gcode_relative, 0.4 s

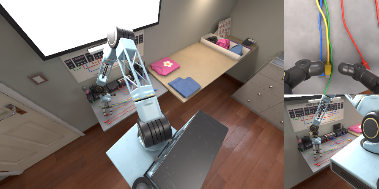R 624 -5 47, -8 6 -100, -80 59 10, 22, tips 0 -24 158, 30 121 160, 0 22 160, -30 125 156. Base. Camera -9 151 993, 41 -42 -81, -72 -69 0

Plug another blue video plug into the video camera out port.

G91 G1 X-1.1 Y-1.1 Z-18.0 A0.8 B0.9 C0.2 S17.0
M100 (thumb) 0.0 -4.3 0.4
M100 (middle) 0.0 1.2 0.0
M100 (ring) 0.0 0.1 0.9
